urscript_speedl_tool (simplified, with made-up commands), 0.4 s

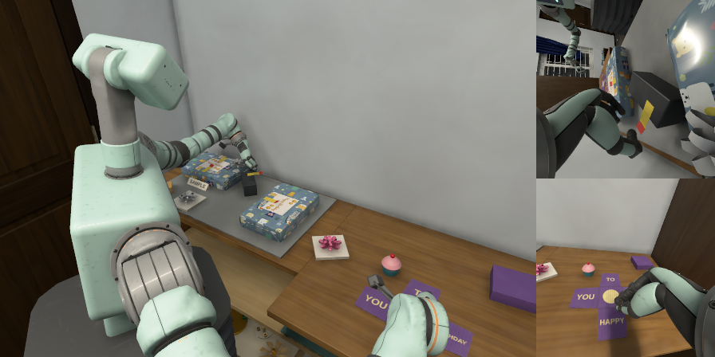R 237 590 477, -22 83 51, 92 0 40, 0, tips 10 33 104, 18 39 104, 3 41 105. L -80 664 1235, 55 83 9, -16 0 99, 18, tips 14 -17 90, 14 -60 91, 5 -37 62. Base. Camera 750, -3 50 86, 100 5 0

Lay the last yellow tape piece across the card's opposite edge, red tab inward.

right: speedl(in_tool([0.000, 0.000, 0.000, 0.00, 0.00, 0.00]), a=5)
right: rq_move(254)
right: set_thumb([0.000, 0.000, 0.000])
right: set_index([0.000, 0.000, 0.000])
right: set_middle([0.000, 0.000, 0.000])
left: speedl(in_tool([0.001, 0.000, 0.071, -0.01, 0.00, -0.02]), a=5)
left: rq_move(198)
left: set_thumb([0.000, 0.000, 0.000])
left: set_index([0.000, 0.000, 0.000])
left: set_middle([0.000, 0.000, 0.000])
set_base([0.000, 0.000, 0.000])
